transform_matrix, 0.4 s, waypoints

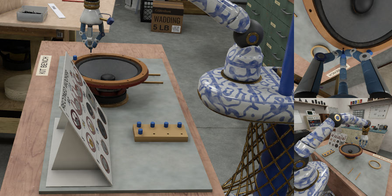R 642 -131 182, 0 0 -100, 93 37 0, 8, tips 0 -11 146, 11 6 146, -10 7 146. Base. Camera 660 1609 796, -13 -89 -43, -99 11 7
matrix: -0.369 0.929 -0.005 0.642 0.929 0.369 0.000 -0.131 0.002 -0.005 -1.000 0.182; gripper: 0.008; thumb: 0.000 -0.011 0.146; index: 0.011 0.006 0.146; middle: -0.010 0.007 0.146
base: 0.000 0.000 0.000

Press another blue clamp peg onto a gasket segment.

matrix: -0.369 0.929 -0.004 0.641 0.929 0.369 -0.001 -0.130 0.000 -0.004 -1.000 0.178; gripper: 0.010; thumb: 0.000 0.009 0.134; index: -0.012 -0.009 0.129; middle: 0.013 -0.008 0.128
